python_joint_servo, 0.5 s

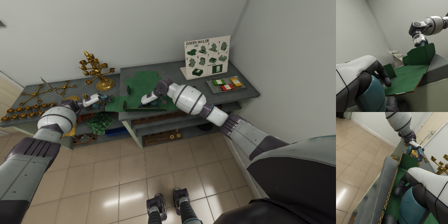R joints 50 26 -47 92 62 -65 -37, 657 -1 2, 4 1 -100, 25 97 2, 34, tips 26 18 133, 25 91 135, 8 54 93. L joints 61 30 -41 30 135 -81 -104, 787 294 -2, 12 -67 -74, -28 69 -67, 15, tips 24 -33 133, 26 -84 135, 9 -54 93. Torso joints 529. Base. Camera 143 -18 692, 54 -13 -83, -24 -97 0
right.servo_j([0.864, 0.462, -0.823, 1.602, 1.086, -1.134, -0.644])
right.gripper.move(0.034)
right.move_thumb(0.026, 0.018, 0.133)
right.move_index(0.025, 0.091, 0.135)
right.move_middle(0.008, 0.054, 0.093)
left.servo_j([1.067, 0.531, -0.719, 0.525, 2.350, -1.405, -1.820])
left.gripper.move(0.015)
left.move_thumb(0.024, -0.033, 0.133)
left.move_index(0.026, -0.084, 0.135)
left.move_middle(0.009, -0.054, 0.093)
torso.move(0.529)
base.move(0.000, 0.000, 0.000)

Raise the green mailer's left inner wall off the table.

right.servo_j([0.860, 0.455, -0.835, 1.580, 1.064, -1.126, -0.644])
right.gripper.move(0.046)
right.move_thumb(0.029, 0.014, 0.133)
right.move_index(0.022, 0.107, 0.141)
left.servo_j([1.020, 0.598, -0.714, 0.746, 2.338, -1.301, -1.716])
left.gripper.move(0.016)
left.move_index(0.025, -0.083, 0.135)
torso.move(0.527)
